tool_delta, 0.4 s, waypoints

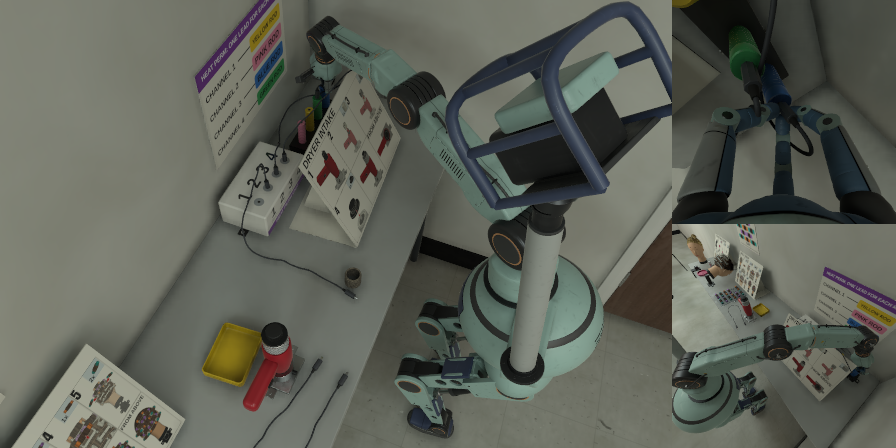R -26 1154 1368, 0 92 40, -13 -39 91, 5, tips 0 -14 144, 5 8 147, -7 2 145. Base. Camera 1276, 0 81 59, 100 0 0

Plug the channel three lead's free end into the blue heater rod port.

R503498507500500500501t500494503i495492500m498503501 B500500500
